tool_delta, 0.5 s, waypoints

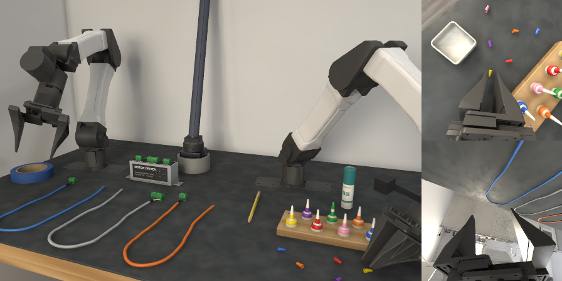R -423 244 847, -12 80 -59, 94 29 20, 75. L 266 346 542, -53 84 -10, -22 -2 98, 18. Camera 1169, 0 25 97, 100 0 0

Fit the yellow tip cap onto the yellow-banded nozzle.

R500500500 L498498508
